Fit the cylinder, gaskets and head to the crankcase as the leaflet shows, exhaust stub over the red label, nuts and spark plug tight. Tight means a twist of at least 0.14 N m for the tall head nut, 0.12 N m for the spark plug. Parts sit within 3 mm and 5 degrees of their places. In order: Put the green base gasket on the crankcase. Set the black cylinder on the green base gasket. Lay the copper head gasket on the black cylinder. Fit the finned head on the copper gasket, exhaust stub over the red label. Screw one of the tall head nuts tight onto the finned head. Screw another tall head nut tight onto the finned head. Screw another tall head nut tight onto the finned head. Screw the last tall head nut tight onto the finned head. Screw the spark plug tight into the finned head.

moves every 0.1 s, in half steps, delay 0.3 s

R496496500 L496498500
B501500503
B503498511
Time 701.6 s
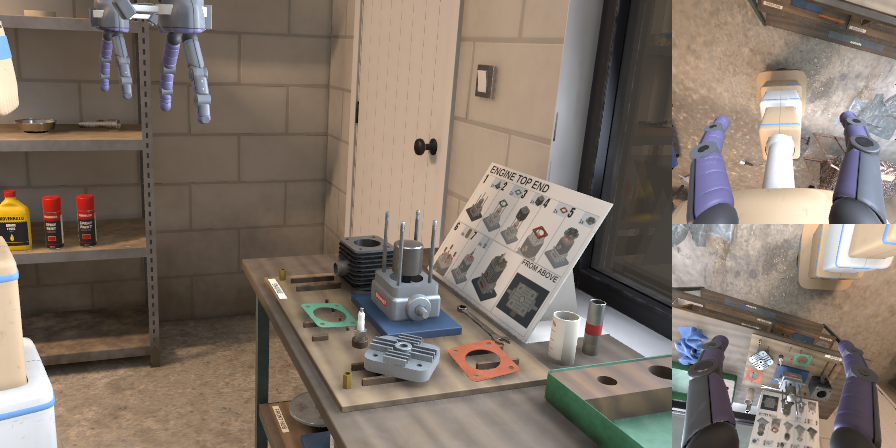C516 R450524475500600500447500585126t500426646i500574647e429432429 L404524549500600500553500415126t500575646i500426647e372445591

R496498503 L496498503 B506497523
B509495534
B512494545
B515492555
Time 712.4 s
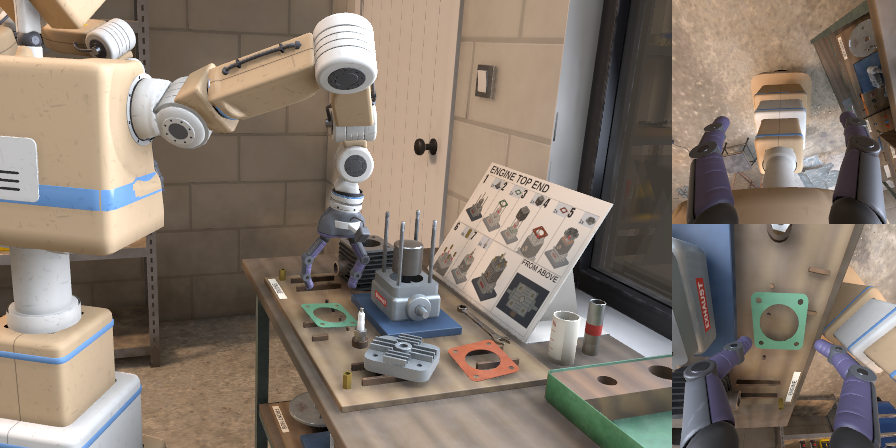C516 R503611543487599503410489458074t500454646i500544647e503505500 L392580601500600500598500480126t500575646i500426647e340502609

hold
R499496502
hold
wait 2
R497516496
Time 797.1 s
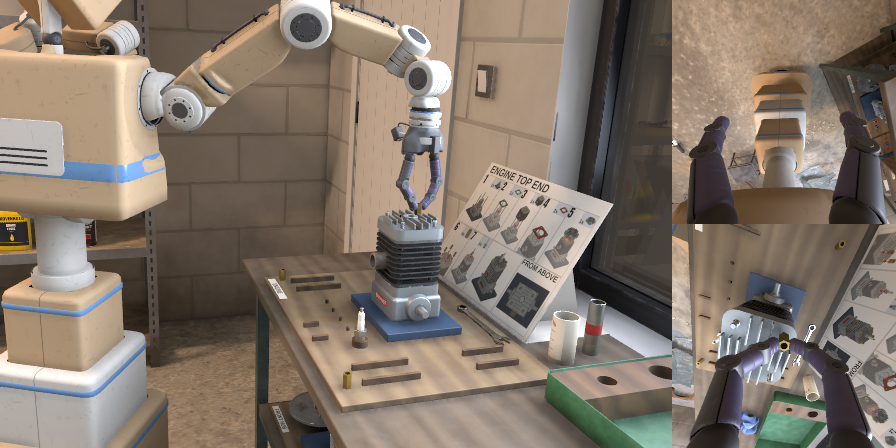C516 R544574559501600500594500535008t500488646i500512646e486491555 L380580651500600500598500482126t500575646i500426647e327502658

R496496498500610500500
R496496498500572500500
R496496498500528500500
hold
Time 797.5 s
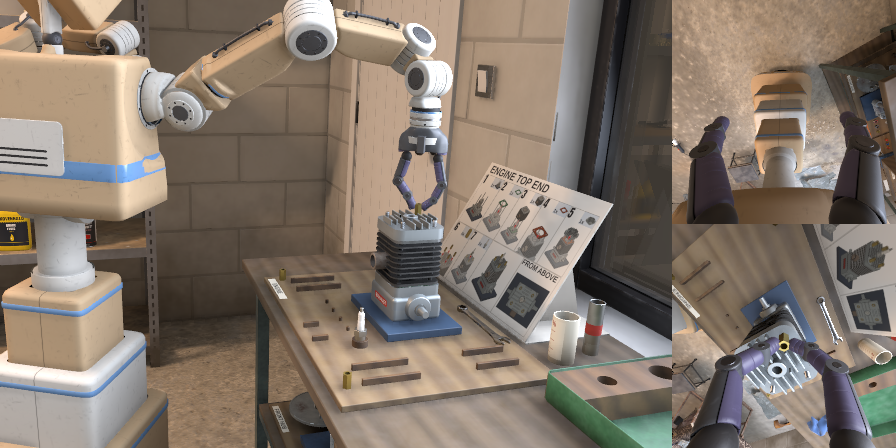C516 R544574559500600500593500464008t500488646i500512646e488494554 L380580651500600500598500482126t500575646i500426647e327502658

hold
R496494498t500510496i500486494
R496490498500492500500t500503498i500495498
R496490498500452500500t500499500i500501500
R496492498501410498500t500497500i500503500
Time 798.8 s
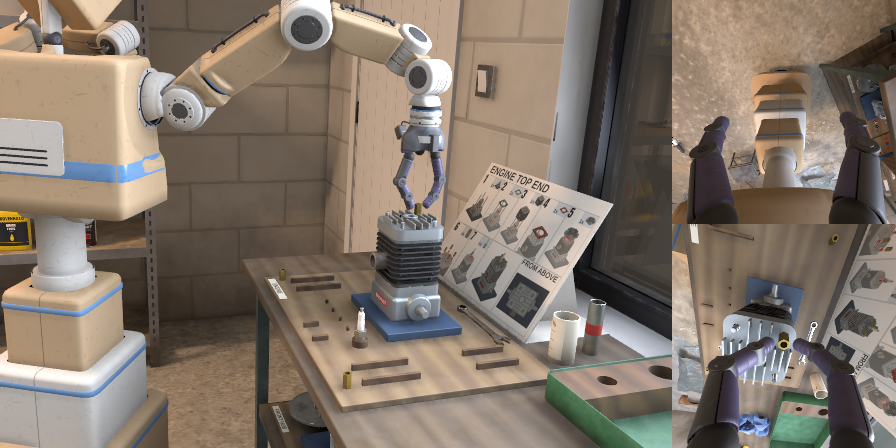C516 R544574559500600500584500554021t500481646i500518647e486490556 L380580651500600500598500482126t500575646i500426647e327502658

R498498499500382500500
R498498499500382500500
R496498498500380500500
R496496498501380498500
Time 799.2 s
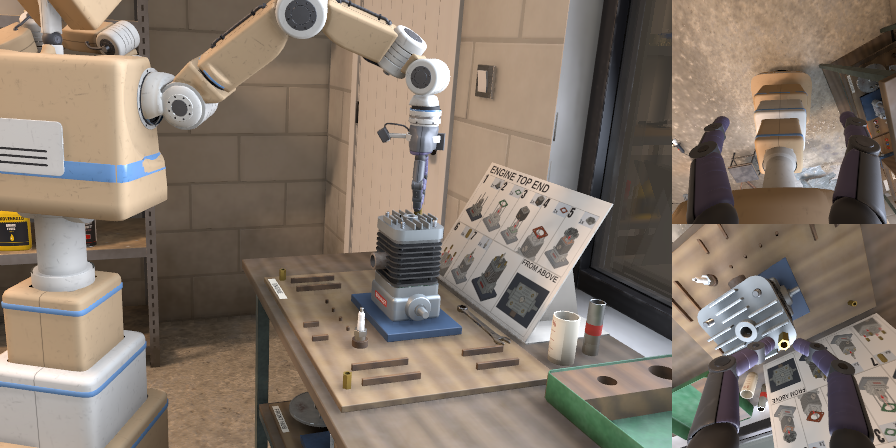C516 R544573559500600500514500599021t500481646i500519647e484486560 L380580651500600500598500482126t500575646i500426647e327502658

R496494498501382498500
R496496498500382500500
R498498499500380500500
R498498499500384500500
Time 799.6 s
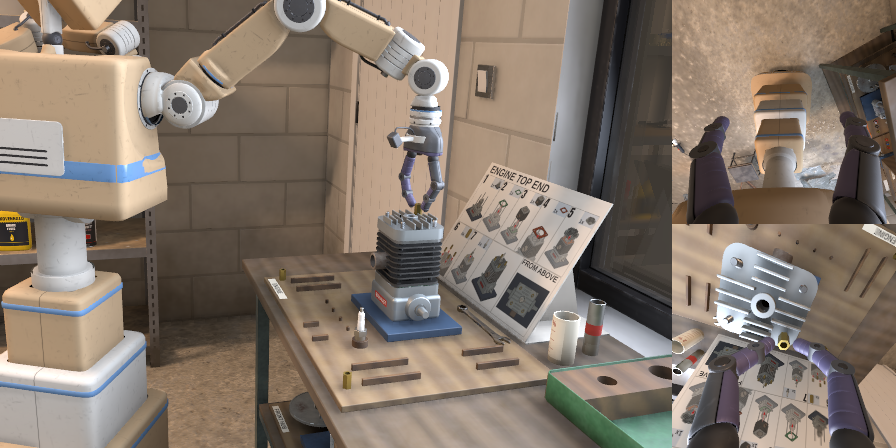C516 R544574559500600500428500569021t500481646i500519647e484483565 L380580651500600500598500482126t500575646i500426647e327502658

R496496498501384498500
R496496498501390498500
R496496498500428500500
R496496498500472500500
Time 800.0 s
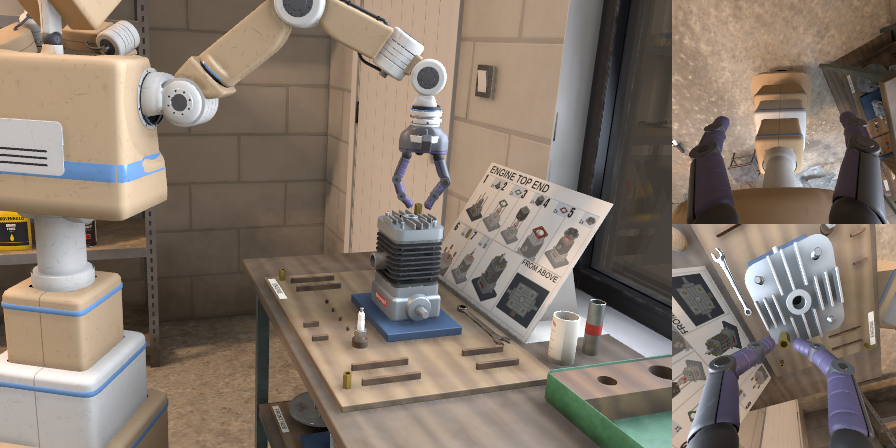C516 R545574559500600500400500502021t500481646i500519647e484483569 L380580651500600500598500482126t500575646i500426647e327502658

hold
hold
R498500499t500506500i500495500
R498502499e508510507
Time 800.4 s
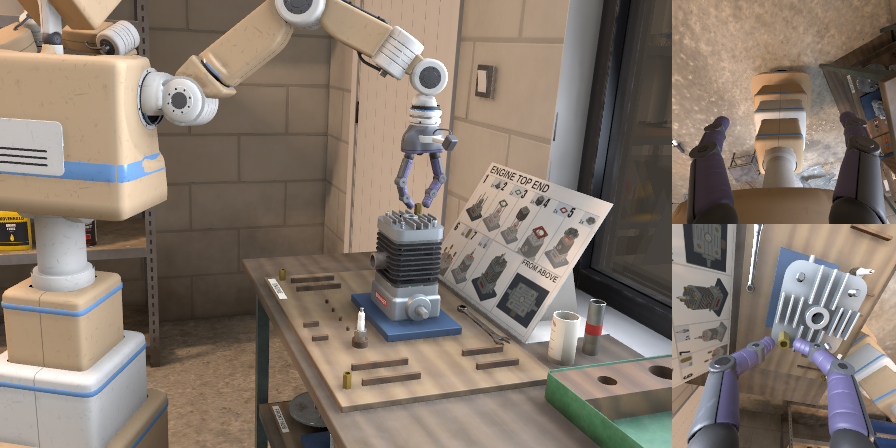C516 R544573559500600500413500450021t500481646i500519647e484483571 L380580651500600500598500482126t500575646i500426647e327502658

Rt500506500i500495500
R497498496500508500500t500506500i500495500
R496498498500548500500t500501500i500497500
R496498498500592500500t500505497i500492497
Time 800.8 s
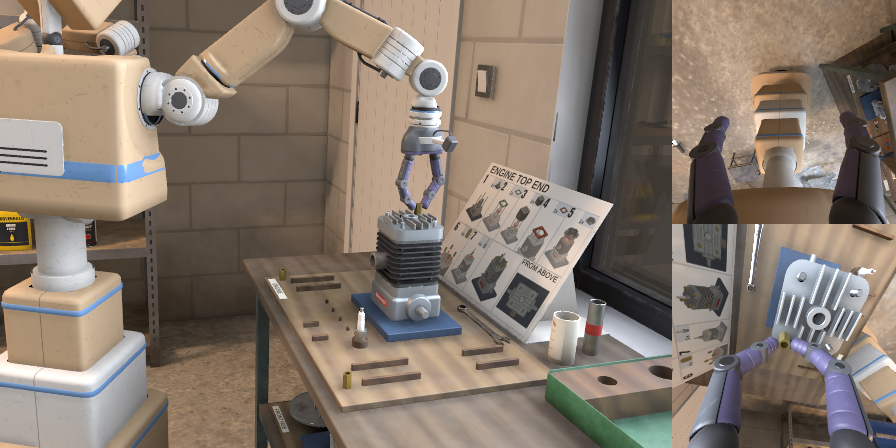C516 R544574559500600500413500451012t500486646i500515647e485484571 L380580651500600500598500482126t500575646i500426647e327502658

R496498498501616498500t500510495i500485493
R496498498501622498500t500515493i500481490
R496496498500622500500t500514494i500482491
R496496498500622500500i500482492
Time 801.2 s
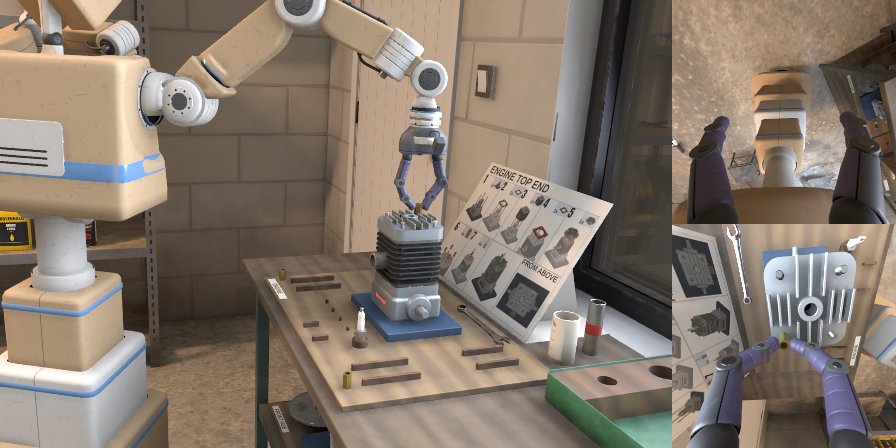C516 R545574559500600500400500491009t500487646i500513647e484484570 L380580651500600500598500482126t500575646i500426647e327502658

R496496498500622500500
R496496498500624500500
R496496498502620501500
R496496498500622500500
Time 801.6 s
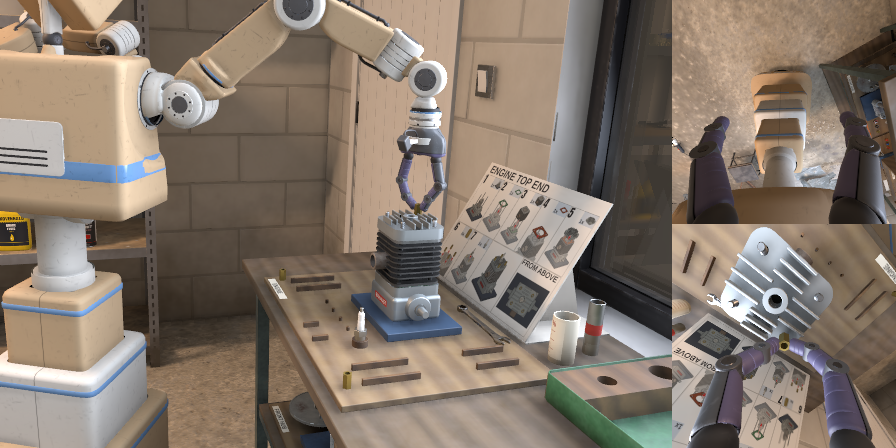C516 R545574559501600500429501571008t500488646i500512646e484484565 L380580651500600500598500482126t500575646i500426647e327502658

R496496498500620500500
R497496501500620500500e510516490
R497496501500620500500
R498496499500622500500
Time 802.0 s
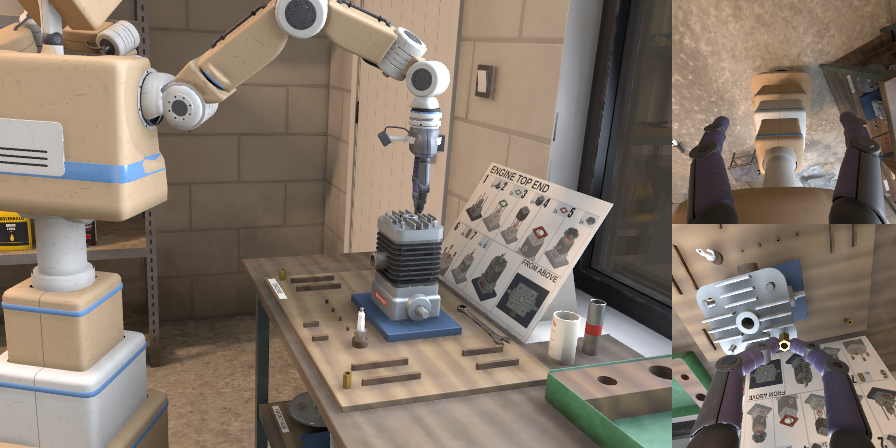C516 R545574559500600500508500600008t500488646i500512646e484486560 L380580651500600500598500482126t500575646i500426647e327502658

R498496499501620498500
R498496499501622498500
R498496499500620500500
R498496499502620501500e514522496
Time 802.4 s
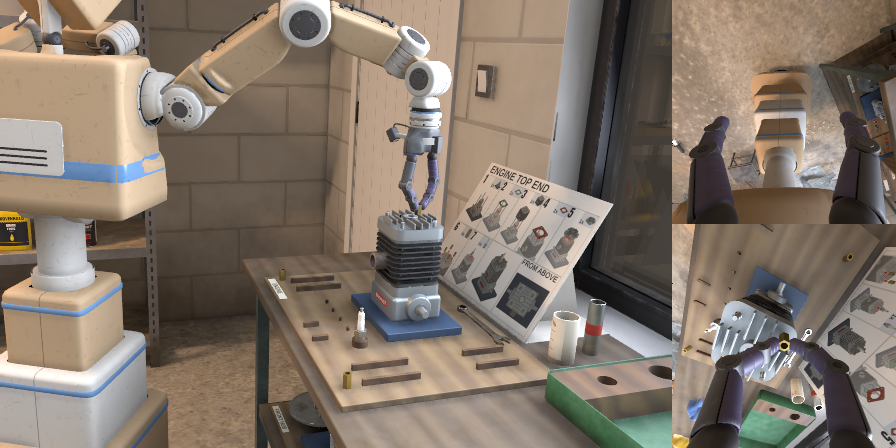C516 R544574559500600500581500559008t500488646i500512646e486489557 L380580651500600500598500482126t500575646i500426647e327502658

R498496499501622498500
R498496499501614498500
R498496499500574500500
R498496499500528500500
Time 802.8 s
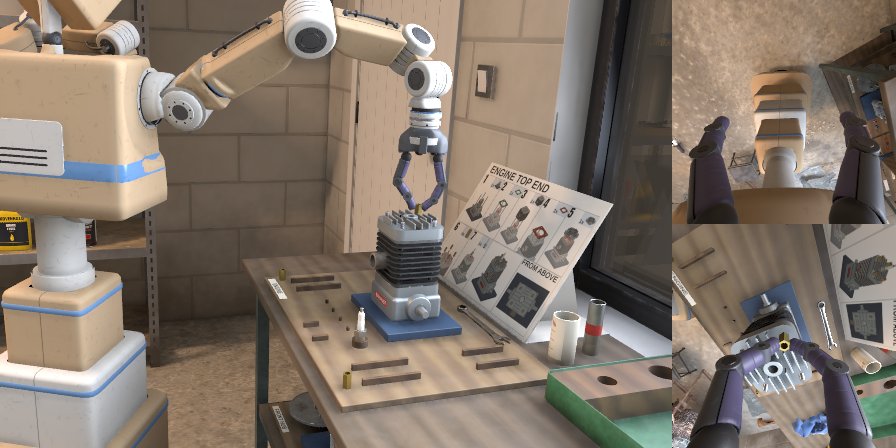C516 R544574559500600500594500466008t500488646i500512646e488494553 L380580651500600500598500482126t500575646i500426647e327501658

hold
hold
R498492499t500510496i500486494
R498490499500492500500t500504498i500495498
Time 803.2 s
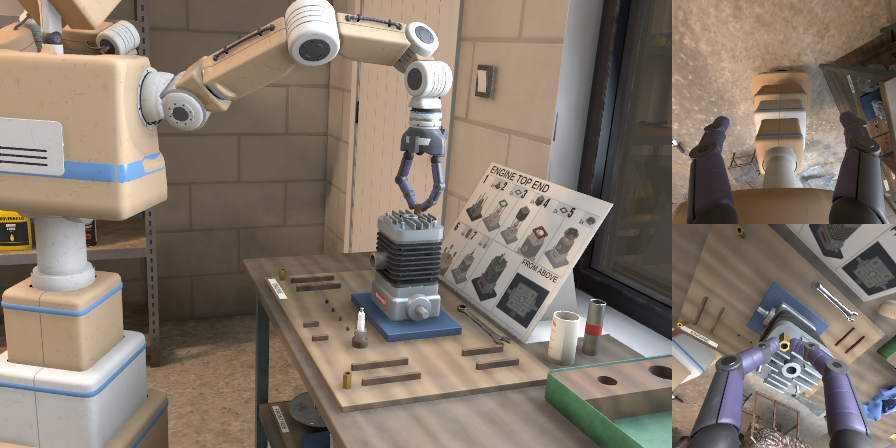C516 R544575559500600500578500437008t500488646i500512646e489496553 L380580651500600500598500482126t500575646i500426647e327502658

R498490499500450500500t500499500i500501500
R496490498501404498500t500497500i500503500
R495494497500380500500t500496500i500505500
R495496497500378500500t500495500i500506500
R496498498500376500500i500503500e491478520
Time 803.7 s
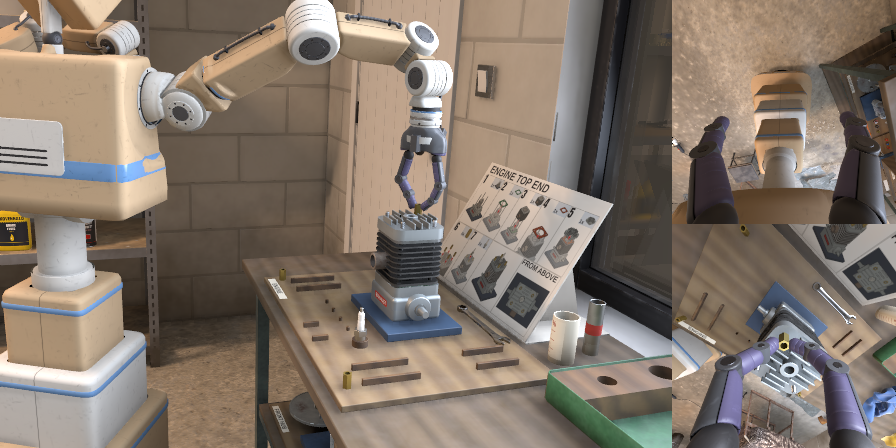C516 R545574559500600500585500448010t500486647i500513647e489495554 L380580651500600500598500482126t500575646i500426647e327502658

R499498497501376498500t500499500
R496498498500376500500
R496496498500376500500
R496496498500376500500
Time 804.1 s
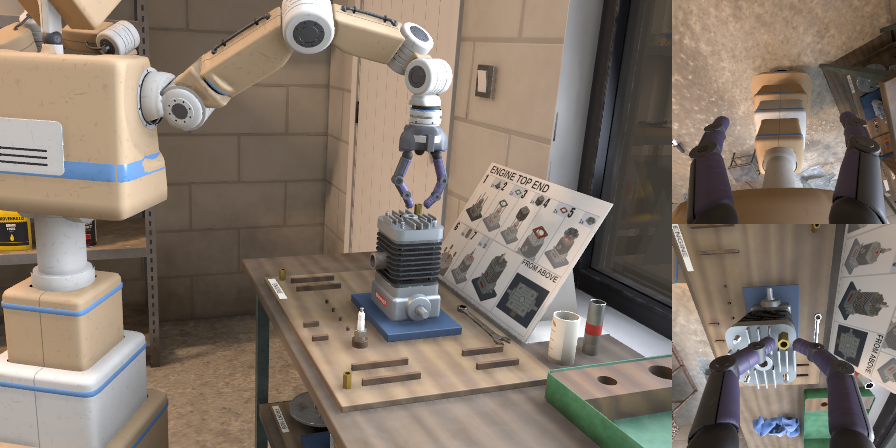C516 R545574559500600500591500542021t500481647i500518647e486489557 L380580651500600500598500482126t500575646i500426647e327502658

R496496498501374498500
R496498498501374498500
R497496496501374498500
R496496498500376500500
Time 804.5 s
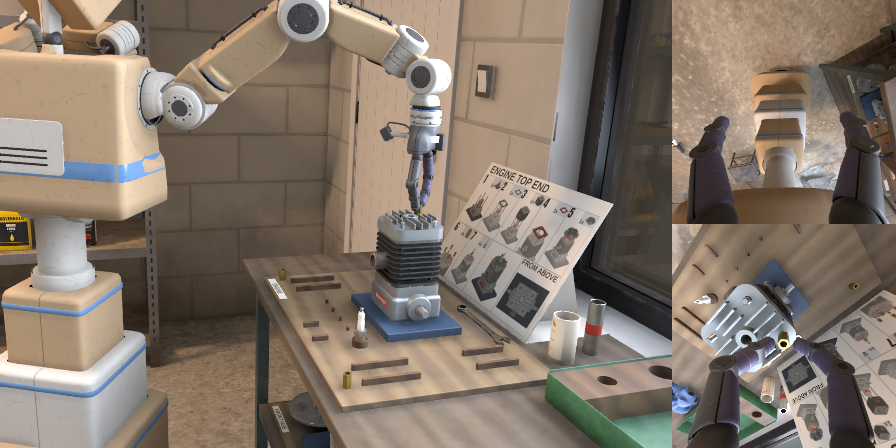C516 R545573559500600500536500593021t500481647i500518647e485487560 L380580651500600500598500482126t500575646i500426647e327502658

R498496499500378500500
R498496499500374500500
R496496498501374498500e504498530
R496496498501376498500
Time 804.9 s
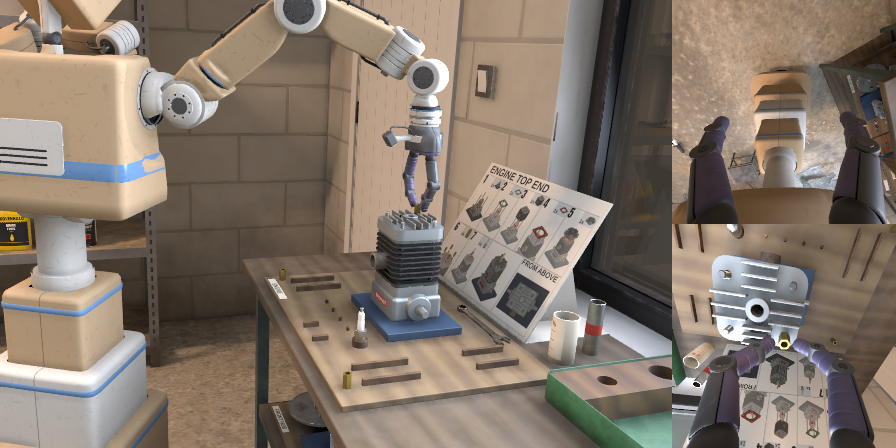C516 R544574559500600500441500580021t500481647i500518647e484484564 L380580651500600500598500482126t500575646i500426647e327502658

R496498498500378500500
R498498499500374500500
R496498498501374498500
R496496498501376498500
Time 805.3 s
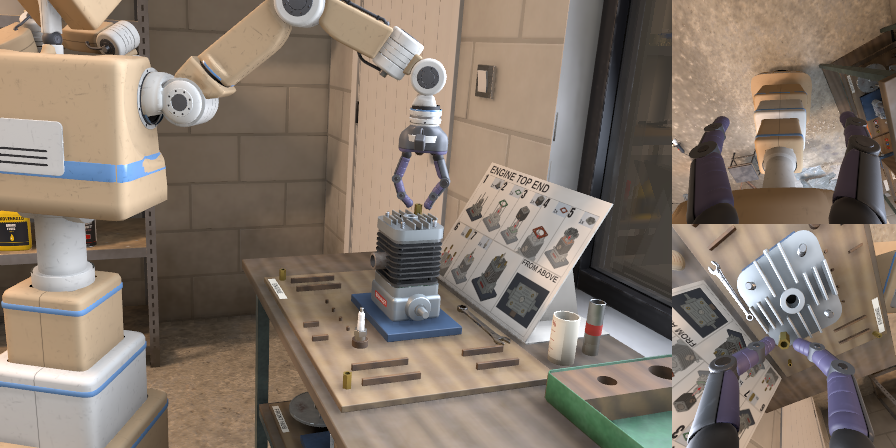C516 R544573559500600500401500516021t500481647i500518647e484483569 L380580651500600500598500482126t500575646i500426647e327502658

R496496498500376500500
R498496499500376500500
R498498499500382500500
R496498498500424500500
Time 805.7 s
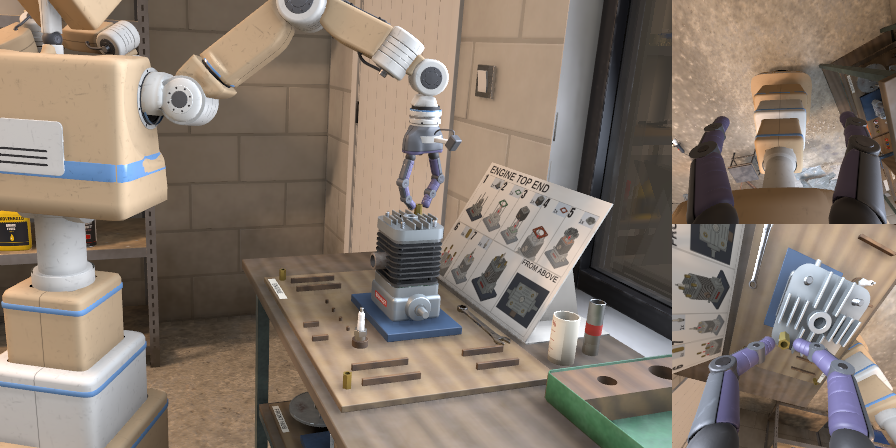C516 R544573559500600500433500426021t500481647i500518647e486485574 L380580651500600500598500482126t500575646i500426647e327502658

R496498498502470501500
R496496498
hold
Rt500506500i500495500
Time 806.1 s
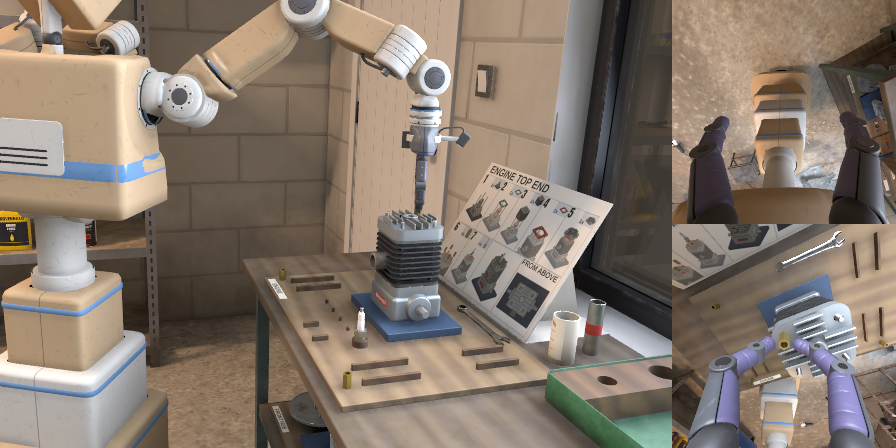C516 R544574559500600499493499400021t500481647i500518647e487486576 L380580651500600500598500482126t500575646i500426647e327502658

R498500499
R498502499t500506500i500495500
R496502498t500506500i500495500
Rt500502499i500499500
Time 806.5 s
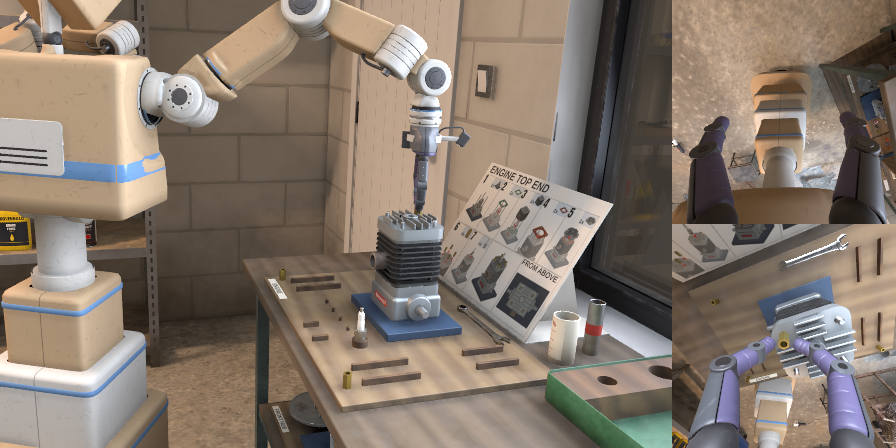C516 R544574559500600500494500400015t500484647i500516647e487487576 L380580651500600500598500482126t500575646i500426647e327502658

Rt500512494i500483492
R496498498500506500500t500523487i500468481
R496498498501542498500t500530481i500459471
R496496498501582498500i500460473
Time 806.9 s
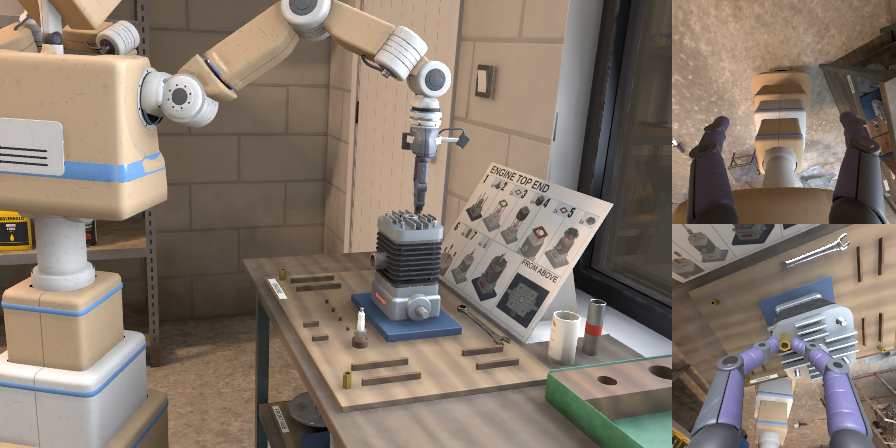C516 R544574559500600500494500400010t500487647i500514647e487487576 L380580651500600500598500482126t500575646i500426647e327502658

R496496498500606500500
R496496498500608500500t500528483
R496496498500610500500
R496494498500610500500
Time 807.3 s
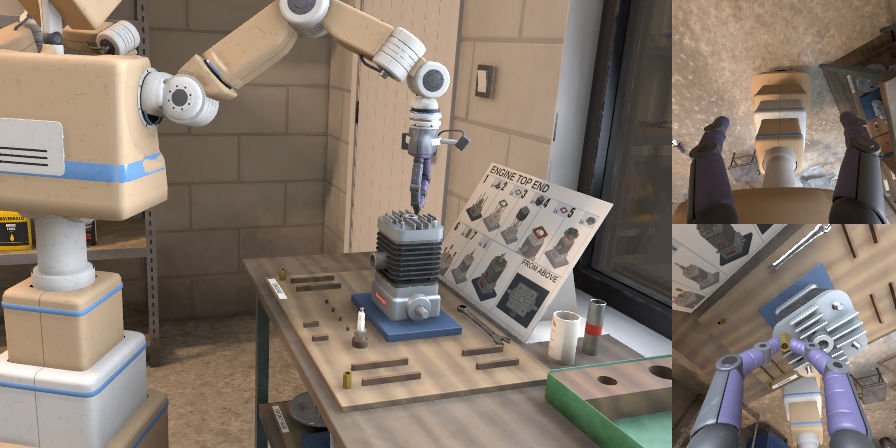C516 R545575559501600501457501410006t500489645i500512646e487486575 L380580651500600500598500482126t500575646i500426647e327502658

R496496498500610500500
R496496498500608500500
R496494498500608500500
R496496500500608500500
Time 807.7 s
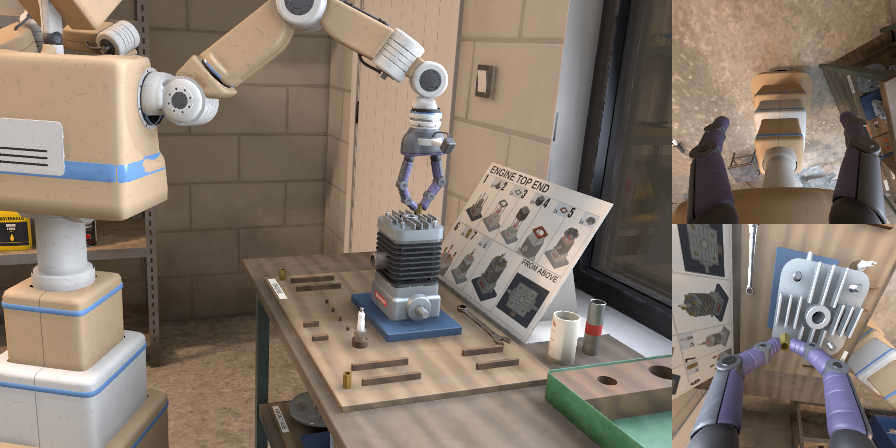C516 R545575559500600500406500466006t500490645i500512646e485484571 L380580651500600500598500482126t500575646i500426647e327502658

R496496500500608500500
R496494500500606500500
R496494500500588500500
R496496500500570500500
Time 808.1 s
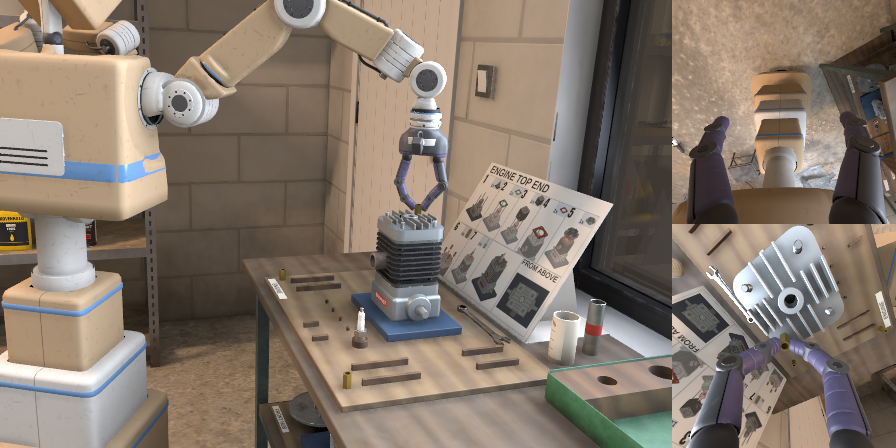C516 R545575559500600500409500542006t500489645i500512646e484483567 L380580651500600500598500482126t500575646i500426647e327502658

R496494500500558500500
R497494501501556498500
R497496501501554498500
R497494501500554500500
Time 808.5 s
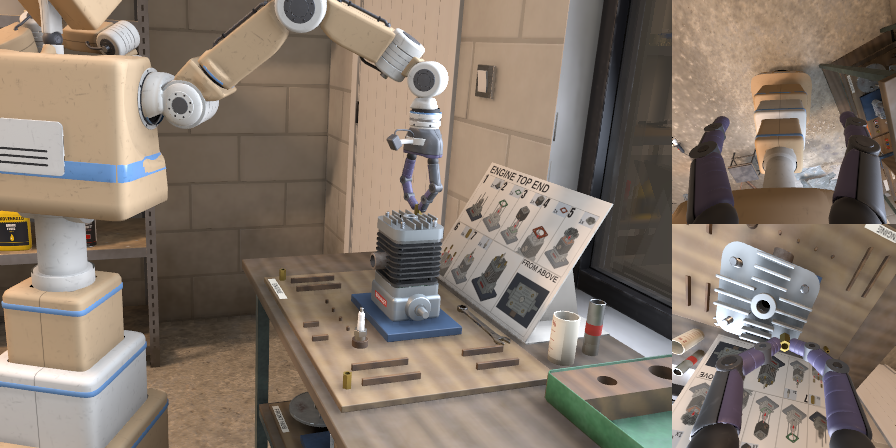C516 R545575559500600500448500585006t500489645i500512646e484484563 L380580651500600500598500482126t500575646i500426647e327502658

R497494501502554501500e506508501
R497496501502554501500
R497494501501556498500
R497494501501556498500
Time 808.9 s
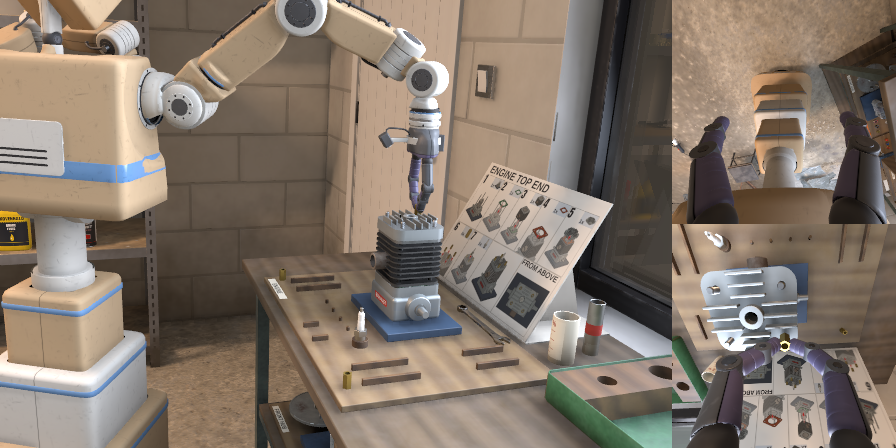C516 R544575559500600500485500599006t500489645i500512646e484485561 L380580651500600500598500482126t500575646i500426647e327502659

R497494501500554500500
R497496501500552500500
R497496501500540500500
R498494499501528498500
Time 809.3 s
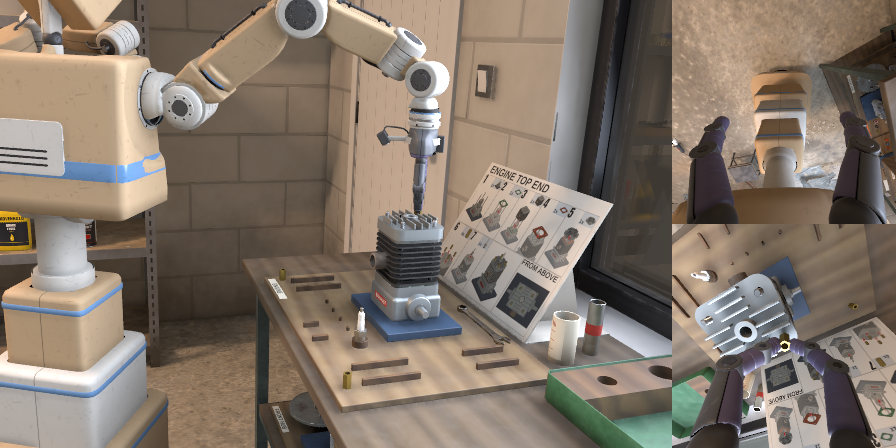C516 R544575559500600500525500597006t500489645i500512646e484486560 L380580651500600500598500482126t500575646i500426647e327502658

R498494499500520500500
R497494501500518500500
R496496498500494500500
hold
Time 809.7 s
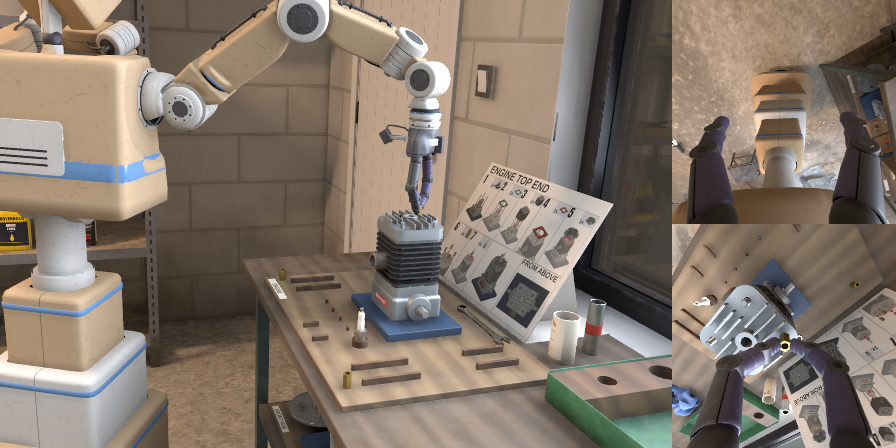C516 R544575559500600500549500587006t500489645i500512646e485487558 L380580651500600500598500482126t500575646i500426647e327502658

R496496498
hold
hold
hold
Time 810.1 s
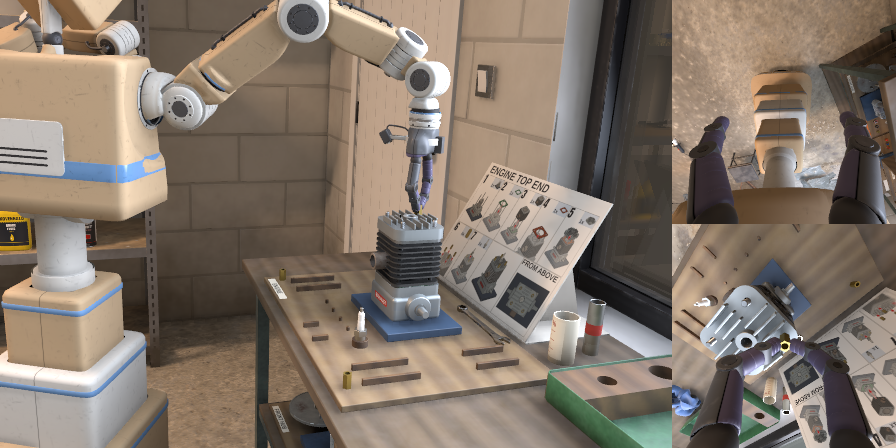C516 R544575559500600500548500588006t500489645i500512646e485487559 L380580651500600500598500482126t500575646i500426647e327502658

R498496499501510498500
R498496499501520498500
R498496499500518500500
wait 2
Rt500522488i500468481
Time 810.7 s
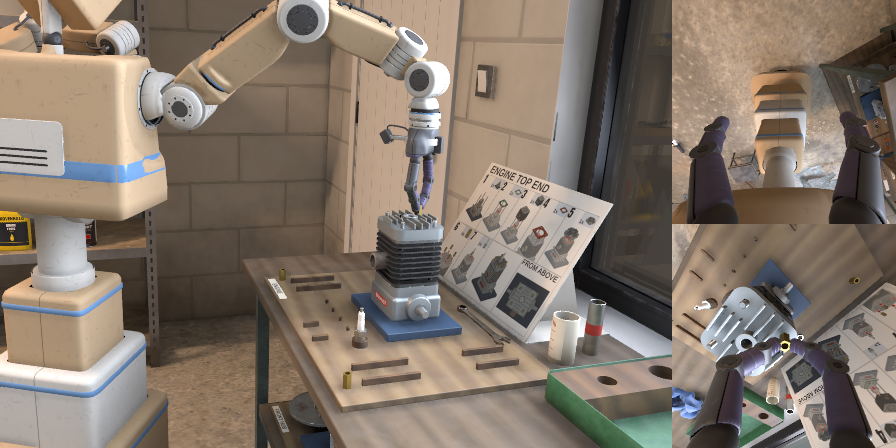C516 R544575559501600500553500585006t500489645i500512646e485487558 L380580651500600500598500482126t500575646i500426647e327502658

R498494499t500508497i500488496
Rt500499500i500501500
R498488499t500497500i500503500
R496466498t500496499i500505499
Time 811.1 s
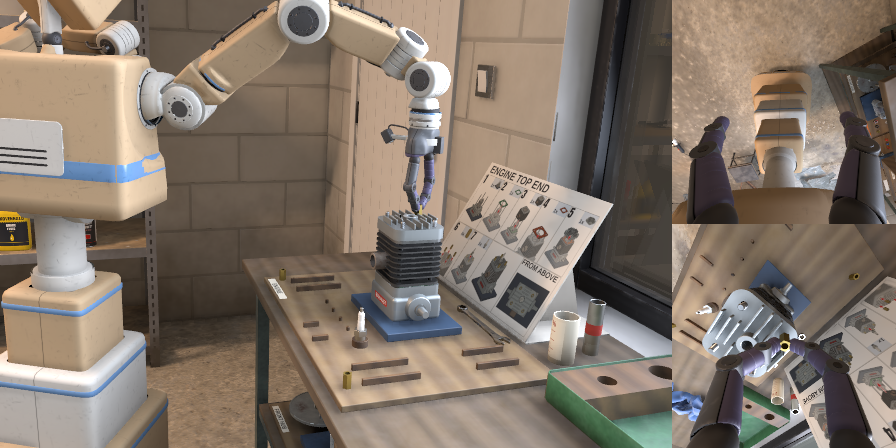C516 R544575559500600500556500583006t500489645i500512646e485488558 L380580651500600500598500482126t500575646i500426647e327502658

R497442505500496500500t500491499i500509500
R500432532500474500500t500492500i500507501
R505444562500446500500i500504501
R506486584500422500500t500499500
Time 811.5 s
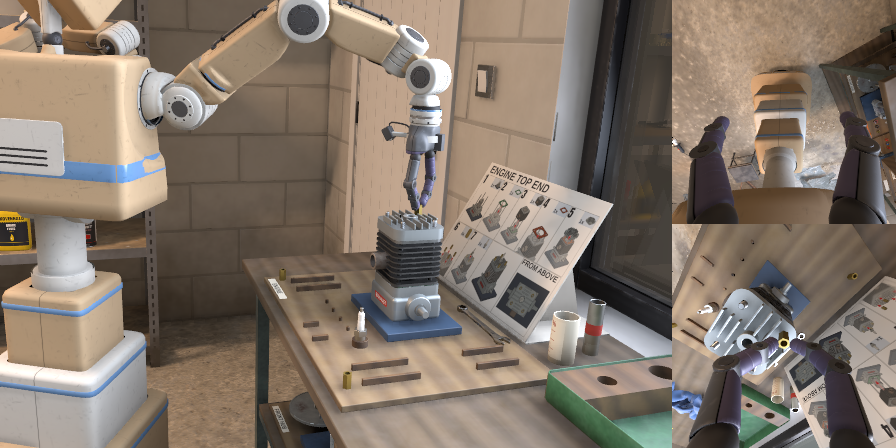C516 R545572559500600500556500583013t500485646i500515646e485487559 L380580651500600500598500482126t500575646i500426647e327502658

R507534591500410500500
R508564589502404501500
R507574582503404499500
R505582578503402499500
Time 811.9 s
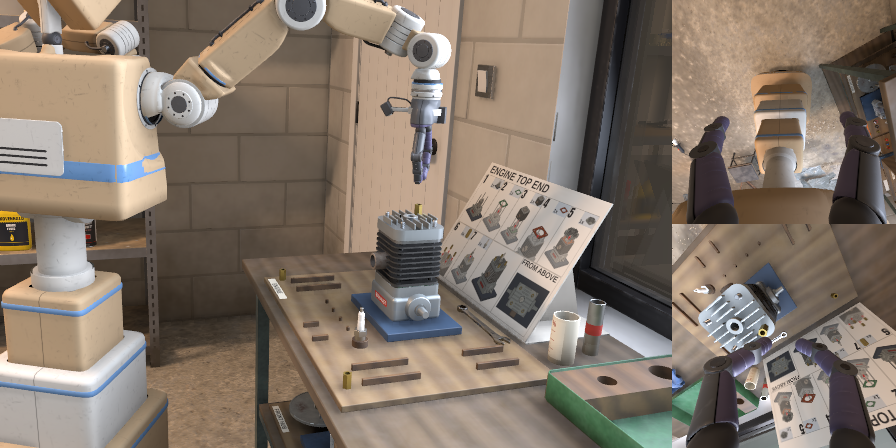C516 R546563570500600499526501596027t500478646i500521647e483483568 L379580651500600500598500482126t500575646i500426647e327502658

R502582574501404498500
R503586570501404498500
R504590568501402498500
R505592562503404499500
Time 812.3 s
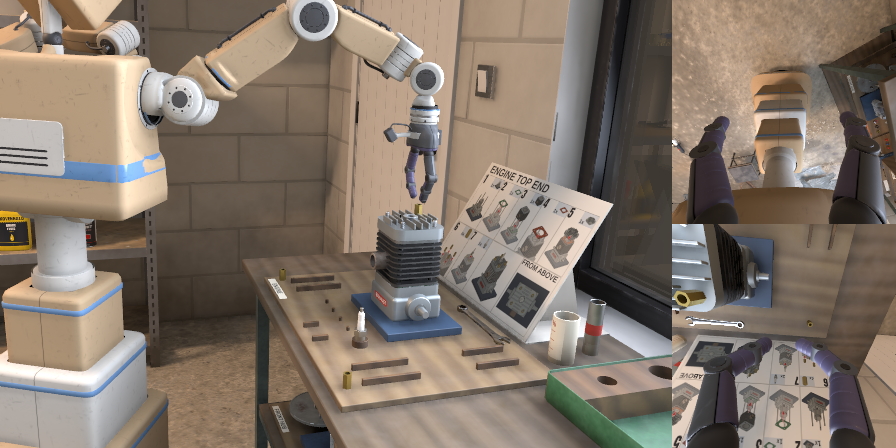C516 R548578588500600500459500591027t500478646i500521647e489488577 L380580651500600500598500482126t500575646i500426647e327502658

R504590550503410499500
R501578530503428499500
R498562515501446498500
R497532505501472498500
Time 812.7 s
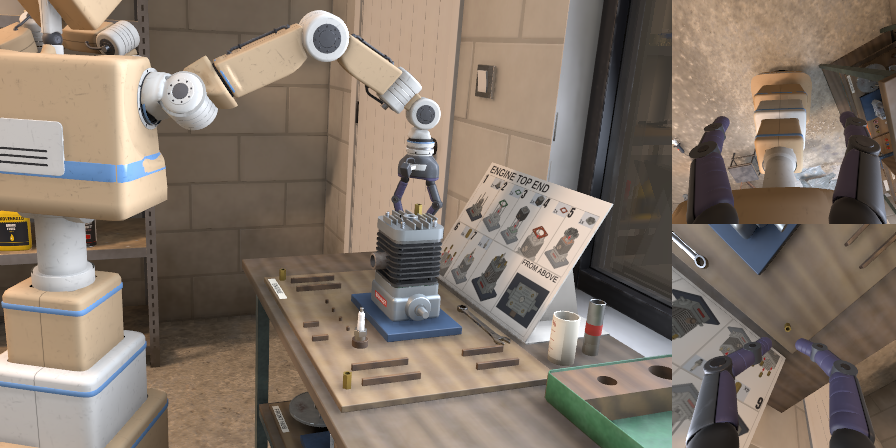C516 R549599604499600499407500537027t500478646i500521647e495503591 L380580651500600500598500482126t500575646i500426647e327502658

hold
hold
hold
hold
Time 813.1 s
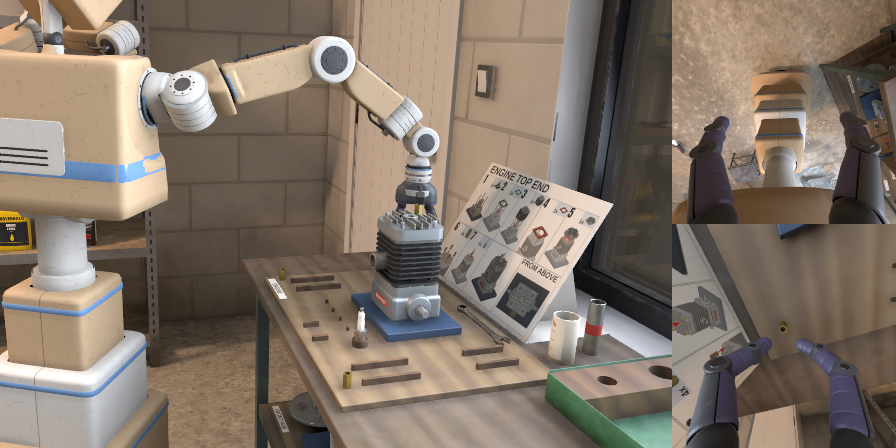C516 R550610607500600499400500505027t500478646i500521647e497509594 L380580651500600500598500482126t500575646i500426647e327501658

hold
R499516497501508498500
R499536497501514498500
R497548496500514500500
R497548496500508500500
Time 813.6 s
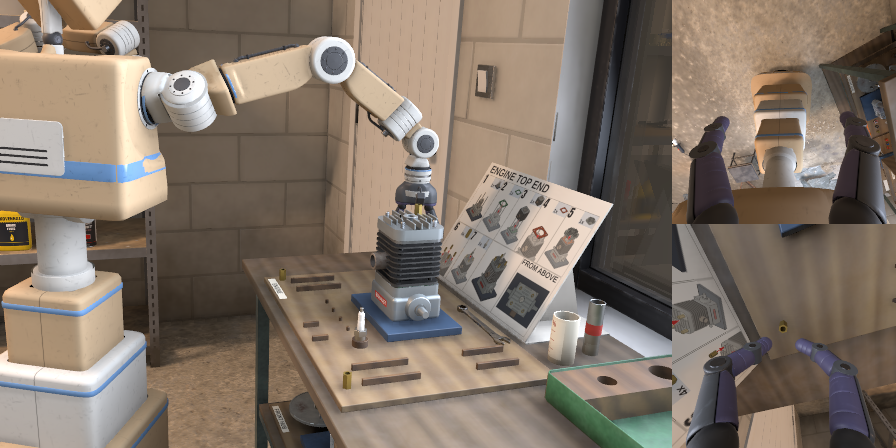C516 R550610607500600500400500506027t500478646i500521647e497509594 L380580651500600500598500482126t500575646i500426647e327502658

R497540496
R496528498
R496510498
R496500498
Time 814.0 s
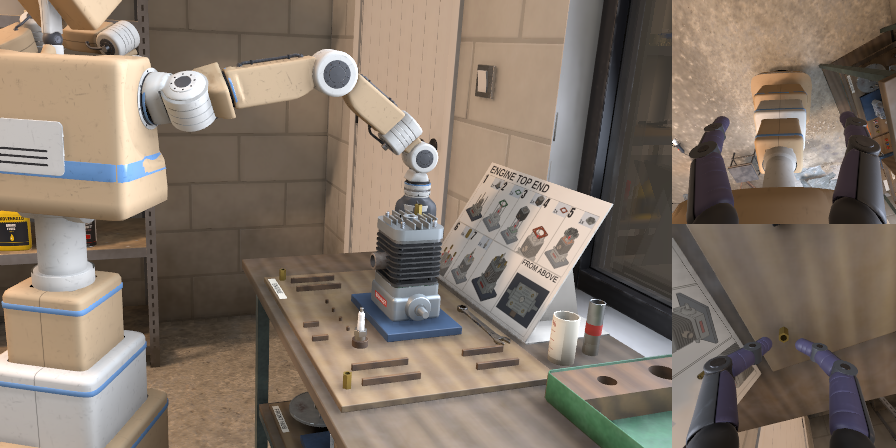C516 R550620607500600500401500514027t500478646i500521647e499516594 L380580651500600500598500482126t500575646i500426647e327502658

hold
hold
hold
hold
hold
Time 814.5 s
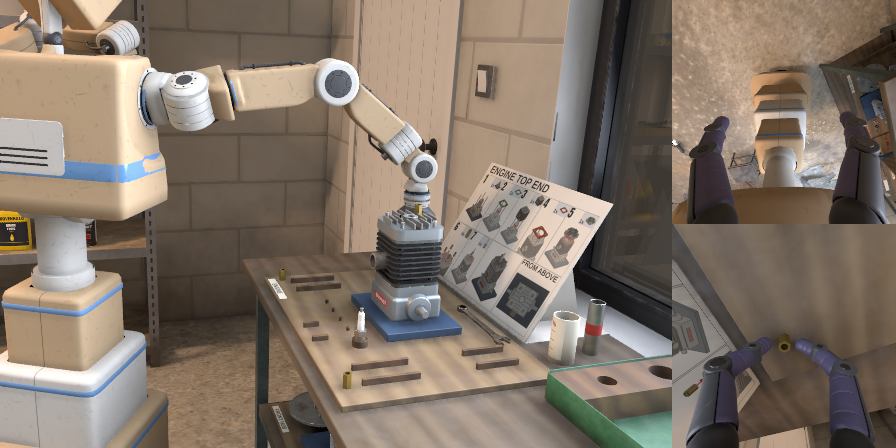C516 R550624607500600500401500514027t500478646i500521647e500520594 L380580651500600500598500482126t500575646i500426647e327502658

R495494497
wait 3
Rt500504501i500495500
hold
Rt500504500i500495500
Rt500506500i500495500
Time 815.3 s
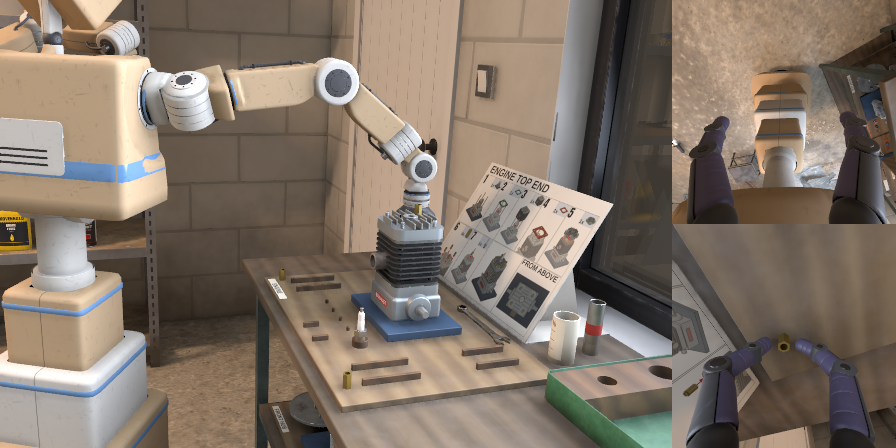C516 R550624607500600500401500514027t500478646i500521647e500520594 L380580651500600500598500482126t500575646i500426647e327502658

Rt500506500i500495500
Rt500505500i500495500
Rt500506500i500495500
Rt500504498i500495498
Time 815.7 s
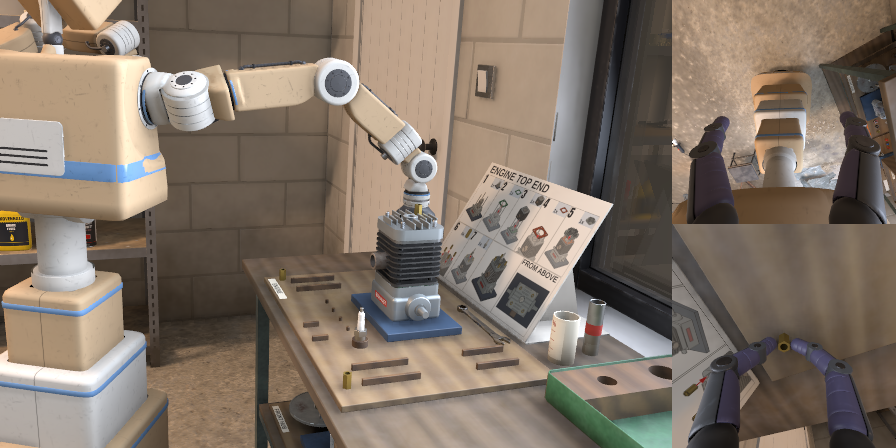C516 R550624607500600500401500514014t500484646i500515647e500520594 L380580651500600500598500482126t500575646i500426647e327502658

Rt500508496i500487494
Rt500512493i500480490
Rt500513494
Ri500481491
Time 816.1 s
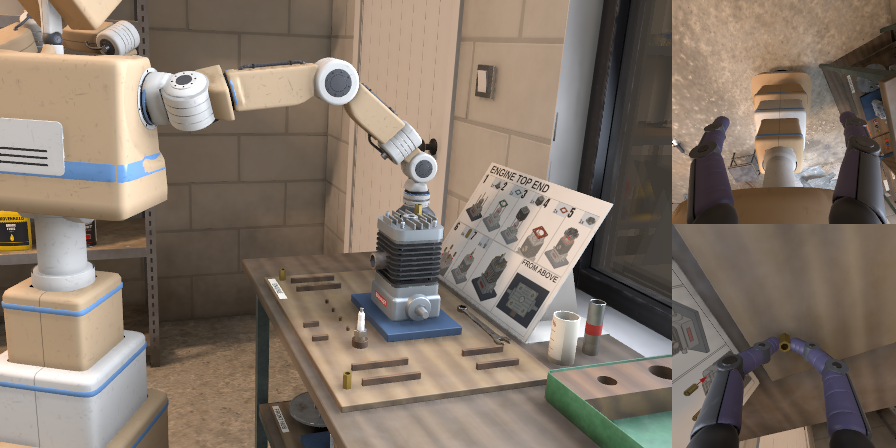C516 R550624607500600500401500514009t500487646i500513647e500520594 L380580651500600500598500482126t500575646i500426647e327502658

hold
hold
R496472495
R492446489500494500500e491460500
R484420471500460500500e483432498
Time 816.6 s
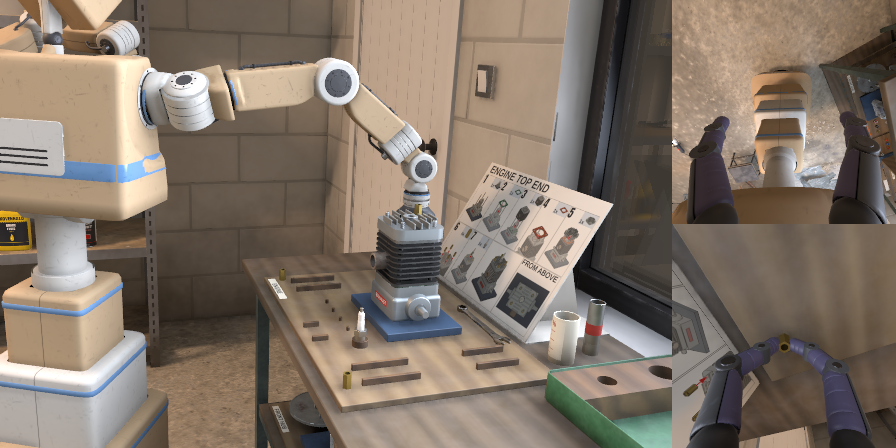C516 R550624607500600500401500514008t500488646i500512646e500520594 L380580651500600500598500482126t500575646i500426647e327502658

R472410451500422500500e474418497
R467398436500396500500
R466398429499390502500
R467396427499388502500
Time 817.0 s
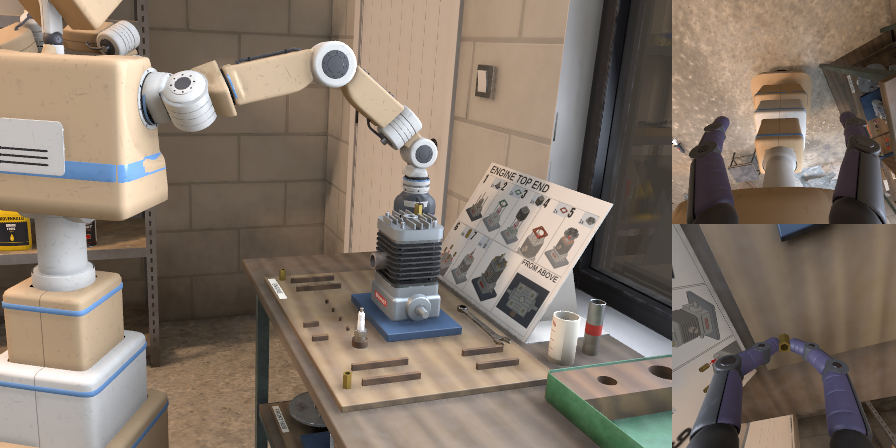C516 R549613603501600500400501496008t500488646i500512646e498511593 L380580651500600500598500482126t500575646i500426647e327502658

R467400427499390502500
R465400426497388501500
R467400423497386501500
R469404419499386502500
